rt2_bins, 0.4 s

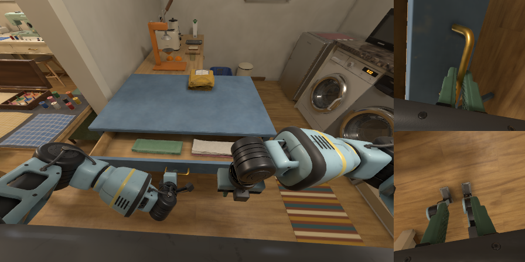R 326 -100 886, 0 -1 -100, -1 -100 1, 34. L 455 122 715, 78 0 -62, -62 0 -78, 10. Base. Head 3 48. Camera 181 4 1334, 67 3 -74, 5 -100 0

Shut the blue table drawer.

0 128 128 128 128 128 128 176 162 128 129 128 128 128 243 128 128 128 128 128
